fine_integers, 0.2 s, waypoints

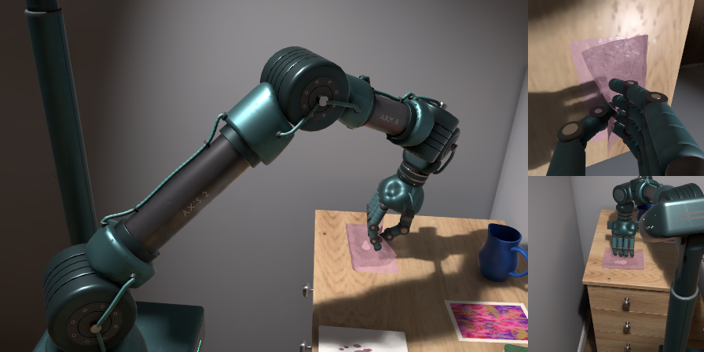R 500 370 887, -32 1 -95, -95 2 32, 0, tips 0 -10 145, 35 0 147, 12 3 148, -12 3 148, -35 -1 146. Camera 343 -604 1532, -8 88 -47, 100 10 1
50033,36991,88710,20228,-20651,-3417,0,0,-1014,14505,3455,-38,14673,1151,307,14767,-1151,272,14756,-3455,-61,14625

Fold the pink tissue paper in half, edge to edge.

50431,37029,87970,20247,-20680,-3420,0,0,-698,14321,3454,36,14675,1151,-62,14604,-1151,-57,14612,-3455,-92,14610
